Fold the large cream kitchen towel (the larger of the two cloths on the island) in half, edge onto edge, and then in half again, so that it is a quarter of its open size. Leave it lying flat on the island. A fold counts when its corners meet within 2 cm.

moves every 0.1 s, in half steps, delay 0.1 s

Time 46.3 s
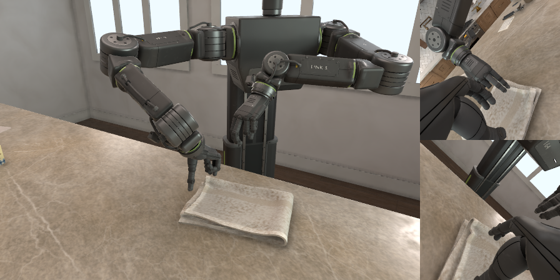C523 R494597423500600500563500578081t513493604i520586605m505586605r492534555l482533550e442528460 L523582445500600500573501568037t512485604i520436605m505436605r492466556l482467550e617542457

R464414420500548500500e508450493
R462434425500544500500e513458487
R469456436500534500500e517466485
R479474457500522502500
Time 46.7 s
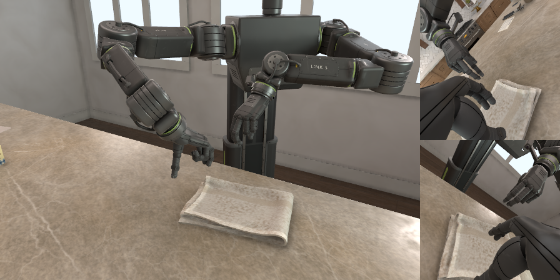C523 R488585410501600500580499560081t513493604i520586605m505586605r492534555l482533550e443520459 L523582445500600500573500568037t512485604i520436605m505436605r492466556l482467550e617542457

R488486479
hold
hold
hold
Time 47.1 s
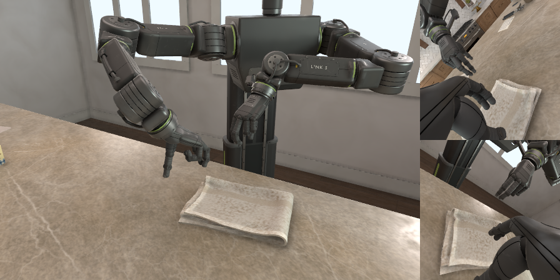C523 R486584407500600500583500556081t513493604i520586605m505586605r492534555l482533550e444519458 L523582445500600500573501568037t512485604i520436605m505436605r492466556l482467550e617542457

hold
hold
hold
hold
